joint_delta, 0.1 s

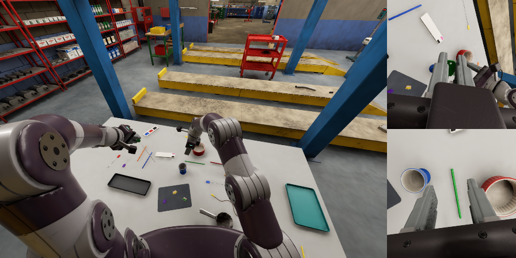R joints -17 59 -6 78 20 42 105, 564 17 134, 6 26 -96, 98 -21 1, 45. L joints 21 7 -2 128 67 27 -35, 474 252 336, 64 -20 -75, 47 -67 57, 14. Torso joints 790. Base. Camera 25 -1 811, 73 -2 -69, -3 -100 0

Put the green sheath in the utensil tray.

R500532516489515466481500 L500501500500500500500486 B500500500
